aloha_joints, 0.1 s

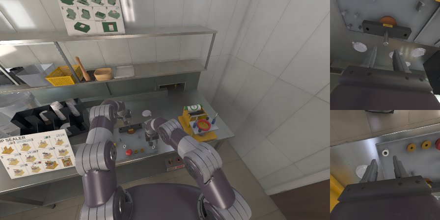R joints -35 53 35 48 -1 44 22, 471 97 98, 0 -1 -100, -24 97 -1, 45. L joints 13 46 26 58 0 29 1, 631 319 194, 34 8 -94, -23 97 -1, 46. Torso joints 853. Base. Camera 25 1 883, 72 0 -69, 0 -100 0
[0.225, 0.804, 0.454, 1.015, 0.003, 0.507, 0.009, 0.49, -0.612, 0.924, 0.606, 0.843, -0.010, 0.771, 0.378, 0.48, 0.853, 0.000, 0.000, 0.000]

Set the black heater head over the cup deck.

[0.221, 0.864, 0.450, 0.979, -0.013, 0.488, 0.043, 0.34, -0.611, 0.925, 0.606, 0.843, -0.010, 0.772, 0.377, 0.48, 0.853, 0.000, 0.000, 0.000]
